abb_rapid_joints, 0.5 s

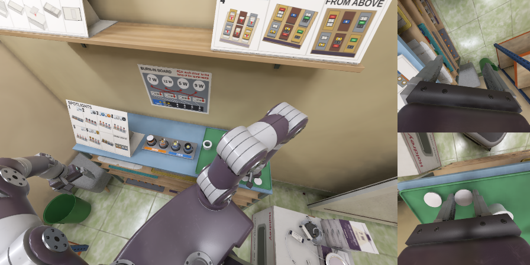R joints 99 19 58 103 -28 0 -18, 24 -434 30, 0 0 -100, 80 60 0, 42. L joints 5 44 19 74 0 43 -5, 536 228 130, 0 0 -100, 0 100 0, 94. Torso joints 751. Base. Head -42 53. Camera -4 -52 819, 45 -41 -80, -67 -74 0
T_ROB_R: MoveAbsJ [98.7,19.1,58.4,102.8,-27.9,-0.3,-17.7], vmax, fine, tool0;
T_ROB_R: g_MoveTo 41.8;
T_ROB_L: MoveAbsJ [4.8,44.4,18.6,74.3,-0.1,42.7,-4.7], vmax, fine, tool0;
T_ROB_L: g_MoveTo 94.0;
Set_torso [751.2];
Set_base [0.0,0.0,0.0];
Set_head [-42.3,52.8];

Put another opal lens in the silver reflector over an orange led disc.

T_ROB_R: MoveAbsJ [85.8,14.0,43.7,122.8,-21.4,-0.5,-11.4], vmax, fine, tool0;
T_ROB_R: g_MoveTo 36.4;
Set_base [0.1,0.0,0.0];
Set_head [-42.1,52.7];
